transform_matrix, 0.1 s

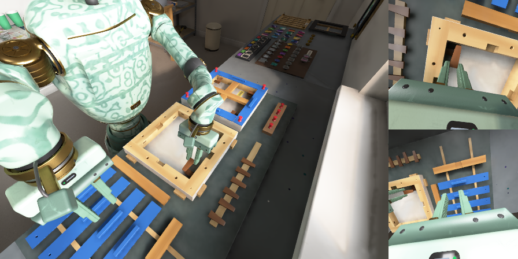R 528 -361 234, 21 -1 -98, 0 -100 1, 26. L 550 -104 72, 0 -26 -97, -100 0 0, 19. Base. Camera 720 -350 562, -36 54 -76, 82 57 1
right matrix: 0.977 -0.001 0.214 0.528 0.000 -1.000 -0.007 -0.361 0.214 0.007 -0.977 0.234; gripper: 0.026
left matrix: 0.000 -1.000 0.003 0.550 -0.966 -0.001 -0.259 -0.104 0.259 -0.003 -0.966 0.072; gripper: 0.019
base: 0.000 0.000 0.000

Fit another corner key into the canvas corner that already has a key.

right matrix: 0.977 -0.001 0.215 0.528 0.000 -1.000 -0.007 -0.361 0.215 0.007 -0.977 0.234
left matrix: 0.017 -1.000 0.008 0.551 -0.963 -0.018 -0.268 -0.105 0.268 -0.003 -0.963 0.056; gripper: 0.000
